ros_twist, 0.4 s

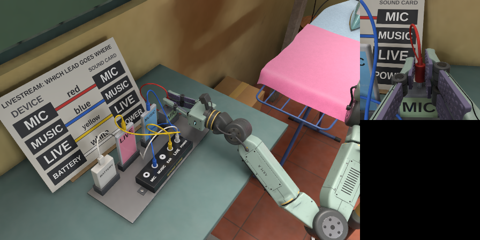R 760 299 117, 100 7 2, 7 -100 1, 13. Base. Camera 264 913 810, 42 -57 -71, -80 -60 1

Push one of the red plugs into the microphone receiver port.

twist: {linear: {x: 0.002, y: -0.001, z: -0.038}, angular: {x: 0.00, y: 0.03, z: 0.00}}
gripper: {position: 0.000}
cmd_vel: {linear: {x: 0.000, y: 0.000}, angular: {z: 0.000}}
